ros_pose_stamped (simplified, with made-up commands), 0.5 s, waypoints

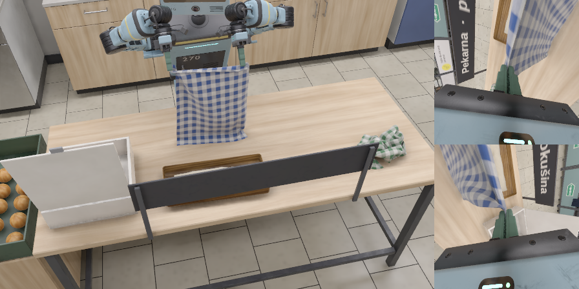R 580 -192 437, 58 1 -81, 81 -1 58, 2. L 581 109 407, 58 0 -81, -81 1 -58, 2. Base. Camera 1964 -249 1386, -69 12 -71, 20 98 -3
right_pose: {position: {x: 0.5799, y: -0.1920, z: 0.4373}, orientation: {x: 0.677, y: 0.669, z: 0.221, w: 0.213}}
right_gripper: {position: 0.0018}
left_pose: {position: {x: 0.5809, y: 0.1089, z: 0.4068}, orientation: {x: -0.671, y: 0.676, z: -0.217, w: 0.215}}
left_gripper: {position: 0.0022}
base: {forward: 0.0000, left: 0.0000, turn_left: 0.000}

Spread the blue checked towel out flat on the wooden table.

right_pose: {position: {x: 0.5251, y: -0.1915, z: 0.3778}, orientation: {x: 0.686, y: 0.681, z: 0.184, w: 0.176}}
right_gripper: {position: 0.0000}
left_pose: {position: {x: 0.5264, y: 0.1088, z: 0.3471}, orientation: {x: -0.681, y: 0.686, z: -0.181, w: 0.181}}
left_gripper: {position: 0.0000}
